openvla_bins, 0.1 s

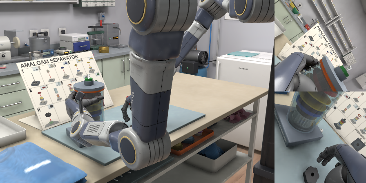R -7 111 1252, 0 96 28, -92 -11 37, 54, tips 15 12 124, 24 81 125, 6 81 126, -10 40 66, -21 39 60. L -181 17 1147, 39 -38 84, 92 12 -37, 94, tips 14 7 124, 20 -101 126, 3 -102 126, -13 -102 122, -28 -103 103. Base. Camera 515, 0 -96 -28

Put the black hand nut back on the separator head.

128 128 128 128 128 128 144 128 128 128 128 128 128 128 128 128 128 128 128 128 128 128 128 128 128 128 128 128 211 128 133 128 127 125 127 128 128 128 127 127 128 128 128 128 128 128 128
